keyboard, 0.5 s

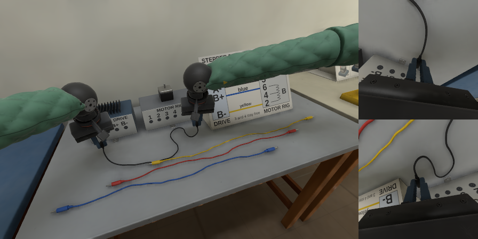R 41 381 504, -1 97 26, -100 1 -6, 11. L -307 384 414, -15 97 21, -84 -1 -54, 11. Camera 444, -4 58 81, 100 7 0

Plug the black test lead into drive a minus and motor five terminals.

R> a35 f10 w44 q12 x11 L> a1 f8 w39 e14 x11
